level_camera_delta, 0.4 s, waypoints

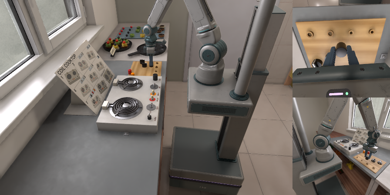R 7 607 1193, 0 100 0, -6 0 -100, 28. Base. Camera 668, -3 60 80, 100 4 0

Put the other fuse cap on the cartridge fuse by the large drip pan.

R496440412500437500496 B500500500
